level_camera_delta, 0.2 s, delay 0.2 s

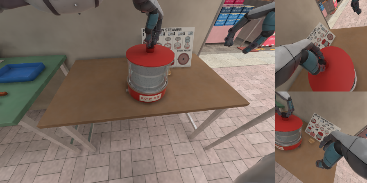R 422 171 430, -17 98 -5, -30 0 96, 54, tips 21 21 153, 34 95 155, 9 96 154. L 62 178 487, -2 100 1, -49 0 -87, 21, tips 21 -37 153, 34 -77 154, 9 -78 154. Base. Camera 488, 0 73 69, 100 0 0

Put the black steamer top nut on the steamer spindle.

R501500499500500500501t500500500i500501500m500501500 L502502497499579499485t504473491i498514495m499514495 B500500500
